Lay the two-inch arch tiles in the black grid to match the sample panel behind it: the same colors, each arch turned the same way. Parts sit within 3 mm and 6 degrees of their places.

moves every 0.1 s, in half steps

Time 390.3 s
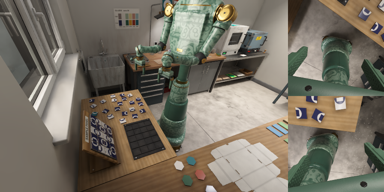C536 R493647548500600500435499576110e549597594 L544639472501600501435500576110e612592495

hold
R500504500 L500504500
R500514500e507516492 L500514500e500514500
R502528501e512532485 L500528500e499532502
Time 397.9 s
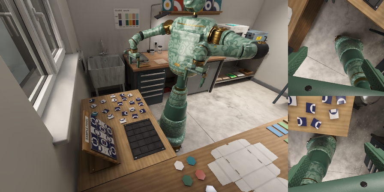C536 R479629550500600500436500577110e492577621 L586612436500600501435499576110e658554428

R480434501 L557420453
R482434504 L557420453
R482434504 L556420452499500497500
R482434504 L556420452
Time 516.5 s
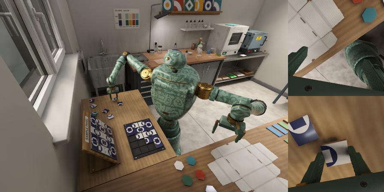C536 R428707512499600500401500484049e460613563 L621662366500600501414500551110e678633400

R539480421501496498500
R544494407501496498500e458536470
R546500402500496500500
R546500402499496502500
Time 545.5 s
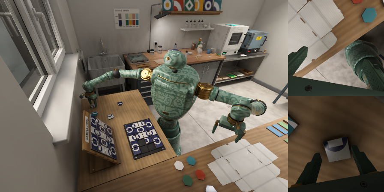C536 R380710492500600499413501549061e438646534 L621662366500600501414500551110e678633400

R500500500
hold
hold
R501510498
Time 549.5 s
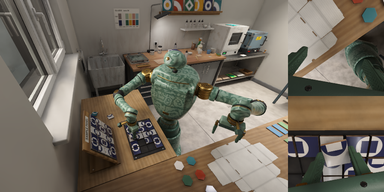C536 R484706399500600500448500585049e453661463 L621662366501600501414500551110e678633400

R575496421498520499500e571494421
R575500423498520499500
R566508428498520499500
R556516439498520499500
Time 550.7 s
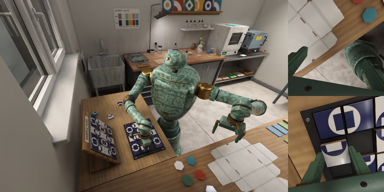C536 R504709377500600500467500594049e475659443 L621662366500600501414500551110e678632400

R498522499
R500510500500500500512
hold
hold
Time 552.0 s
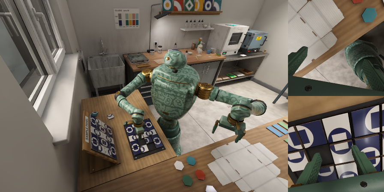C536 R492707402500600499467501594061e455661460 L621662366500600501414500551110e678633400

R454500598e440500585
R454500598
R454500598
R454502598
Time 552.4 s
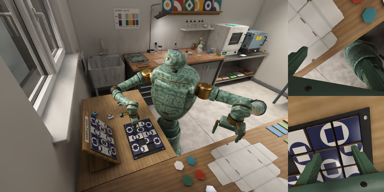C536 R482707422500600499467501594061e443660480 L621662366500600501414500551110e678633400

R452500598
R454500598
R454500598e479488611
R454502598
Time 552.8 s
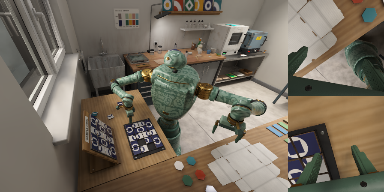C536 R472707443500600499467501594061e436657503 L621662366500600501414500551110e678633400

R454502598
R455500596
R455500596
R453500596
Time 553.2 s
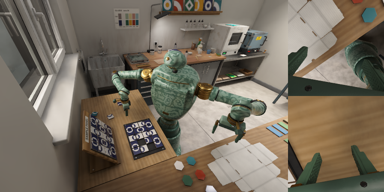C536 R462708464500600500467500594061e437648529 L621662366500600501414500551110e678633400

R452500598
R455500596
R455500594
R455498594500502500500
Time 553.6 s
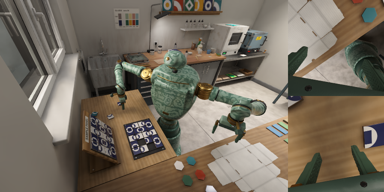C536 R452708485500600500467500594061e445629550 L621662366500600501414500551110e678633400

R455500594e561428567
R458512587e552450551
R465520573e537470532
R481514542
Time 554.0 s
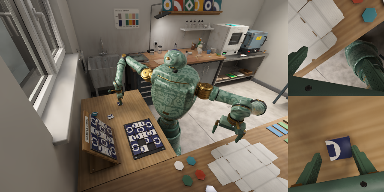C536 R444710502500600499468501595061e456617561 L621662366500600501414500551110e678633400

R493504512
R499500502
hold
R500502500
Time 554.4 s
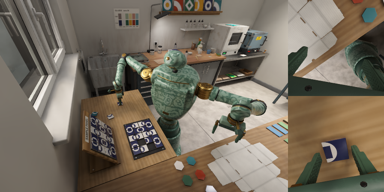C536 R443711502500600500467500595061e457617562 L621662366500600501414500551110e678632400

R500510500500502500500
R500518500
R500516500500502500500
R500508500
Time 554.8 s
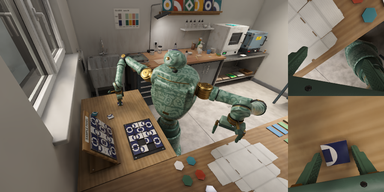C536 R443714502500600500469500595061e456618561 L621662366500600501414500551110e678632400

R502502501
hold
hold
R500500500500500500460
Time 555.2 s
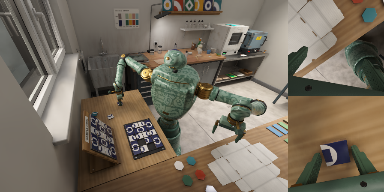C536 R443714502500600500469500595061e456618561 L621662366500600501414500551110e678632400

R500500500500500500460
R500500500500500500460
R500500500500500500490
R501496498500498500490
R503474491500490500490
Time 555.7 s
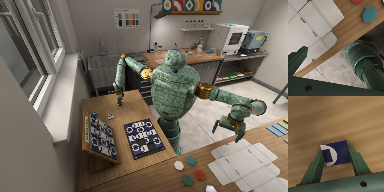C536 R443714502500600500468500595049e456618561 L621662366500600501414500551110e678632400

R509452476500480500500
R521460446500472500500
R531480420500466500500
R536494405500464500500
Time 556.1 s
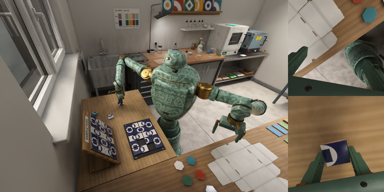C536 R448706491500600500450500587049e451621557 L621662366500600501414500551110e678632400

R540498402500464500500
R541500404500464500500
R541500404500464500500
R541498404498464499500
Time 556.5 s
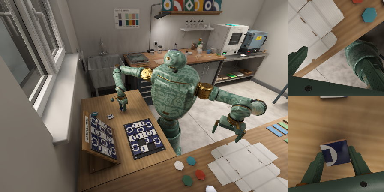C536 R456706470500600500429500570049e439640539 L621662366500600501414500551110e678632400

R543498405497464501500e475574393
R545498406499464502500
R545498406500464500500
R546500406498464499500
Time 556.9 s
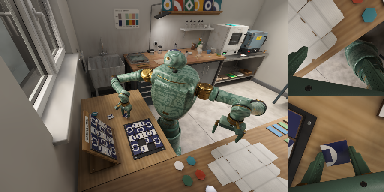C536 R466706449500600500412500548049e436655514 L621662366500600501414500551110e678633400

R548500407498464499500
R550498409500464500500
R550498408498464499500
R550500408497466501500
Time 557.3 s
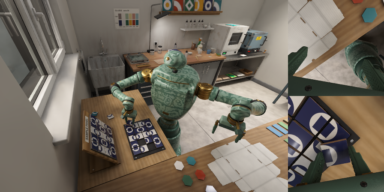C536 R476706429500600500403500522049e440661490 L621662366500600501414500551110e678633400

R551500410497466501500e543520403
R553498413498464499500e550518409
R553498411498464499500e555514411
R553500411498464499500e560512415
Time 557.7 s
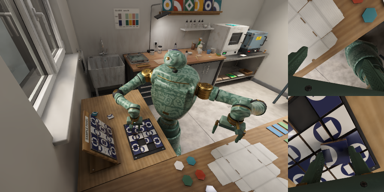C536 R488706409500600500400500496049e450664469 L621662366501600501414500551110e678633400

R555502413498464499500e566512422
R551508423498464499500e566514434
R542514436498468499500e563516450
R524512464498480499500
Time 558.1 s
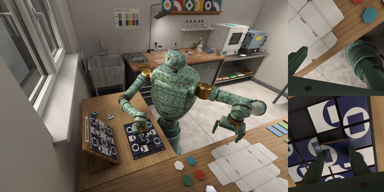C536 R499708392500600501405500470049e465666454 L621662366500600501414500551110e678633400

hold
R497502501
hold
hold
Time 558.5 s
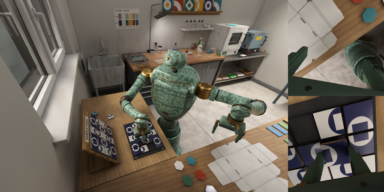C536 R500708390500600500406500467049e466667453 L621662366500600501414500551110e678633400

hold
R500510500
R501520498
R501516498
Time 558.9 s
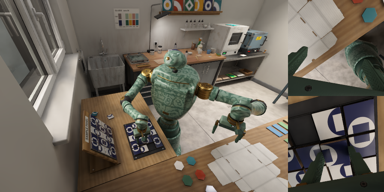C536 R500711390500600500406500467049e467669453 L621662366500600501414500551110e678633400

R500508500500500500512
hold
hold
hold
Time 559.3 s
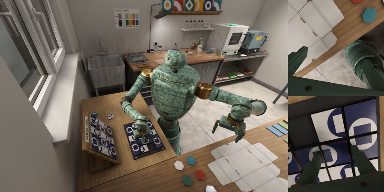C536 R500712390500600500406500467061e468669453 L621662366500600501414500551110e678632400

R496496505
R477480522500498500500
R458466540500496500500
R439474557500494500500
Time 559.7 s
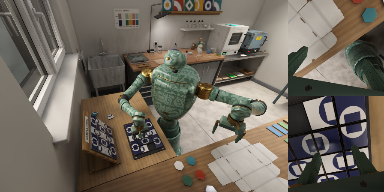C536 R493707396500600500406500465061e462667457 L621662366500600501414500551110e678633400

R430492566500494500500e440504568
R426500571500494500500e444510578
R424500575500494500500e449504584
R422500576502492501500e452498587
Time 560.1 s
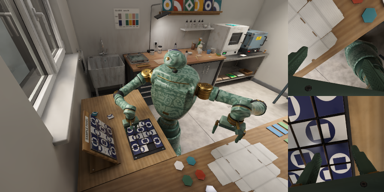C536 R477707411500600499408499461061e449668473 L621662366500600501414500551110e678633400

R422502576502492501500e458498587
R422502574503494499500e466496590
R422500574503494499500e472492590
R422500574500494500500e476490589
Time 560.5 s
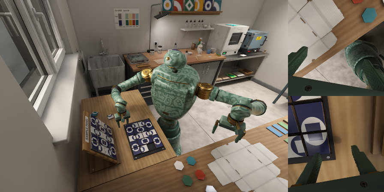C536 R460707427500600500410500456061e442667493 L621662366500600501414500551110e678632400

R422500574500494500500e481488589
R423500572502494501500
R423500572502492501500
R423502572500492500500
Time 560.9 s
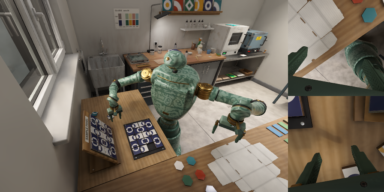C536 R443707443500600500413500451061e438663512 L621662366500600501414500551110e678633400

R423504572500494500500
R430512566500494500500
R442520554501494503500
R468516531
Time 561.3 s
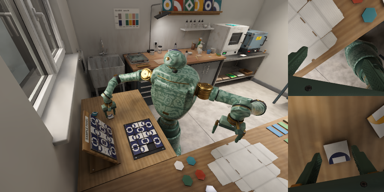C536 R429710456500600500415500447061e438658527 L621662366500600501414500551110e678633400

hold
R499498502500500500500
hold
hold
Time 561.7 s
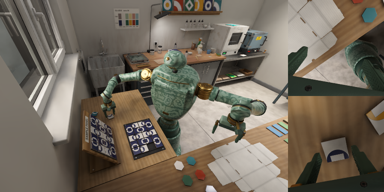C536 R429710456500600500415500447061e438657528 L621662366500600501414500551110e678633400

R502510501
R503520499
R502518501
R500508500
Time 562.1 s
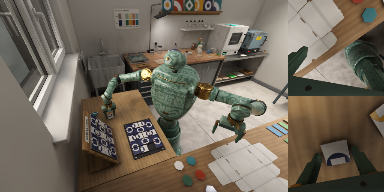C536 R429714456500600500415500447061e439658528 L621662366500600501414500551110e678633400

hold
hold
R502500501500500500460
R502500501500500500460
R500498500500500500460
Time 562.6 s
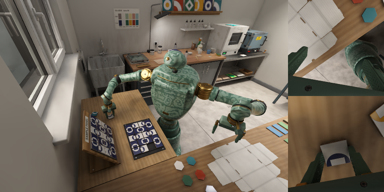C536 R429714456500600500415500447049e439658528 L621662366500600501414500551110e678633400

R500498500500498500490
R502494501500500500490
R508474494500512500490
R521454484500522500500
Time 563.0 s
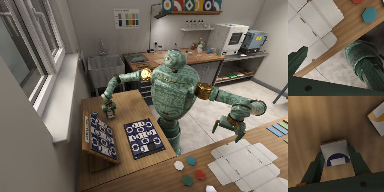C536 R430710455500600500412500452049e439658527 L621662366500600501414500551110e678633400

R539460467500530500500
R557480453500534500500
R565494445500536500500
R567498443501538498500e501526437
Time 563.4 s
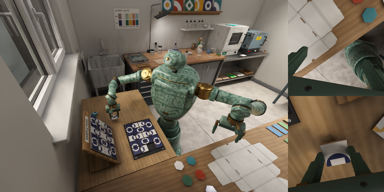C536 R442706444499600500403499476049e437660518 L621662366500600501414500551110e678633400

R567498443499538497500e505524434
R569498444498538499500
R569498444500538500500
R566498445500536500500
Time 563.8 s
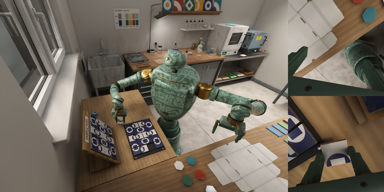C536 R457706432500600500400500504049e438663503 L621662366501600501414500551110e678633400

R566498445500538500500
R567498443498538499500
R567498443498538499500e520506426
R568500446500538500500e524506426
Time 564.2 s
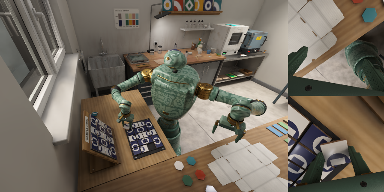C536 R472706420500600500405500532049e442664486 L621662366500600501414500551110e678633400

R566500445500536500500e528500427
R566498445498536499500e532494429
R568496446498538499500e536494430
R566498445498538499500
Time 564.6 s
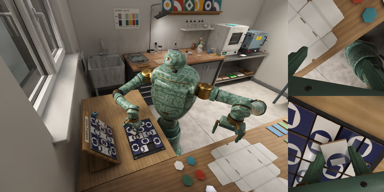C536 R487706408500600500418500557049e449663470 L621662366500600501414500551110e678633400

R567498443498536499500
R567498443498536499500
R566498445498538499500
R566498445498538499500e557494442
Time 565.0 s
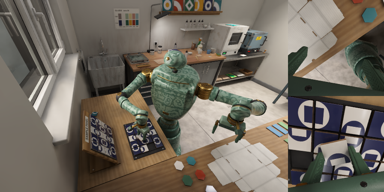C536 R501706395499600500437500578049e459660456 L621662366500600501414500551110e678633400

R569498444498536499500e563494444
R568500446498536499500e564492446
R560508451498536499500e560494456
R549514458498534499500e555500466
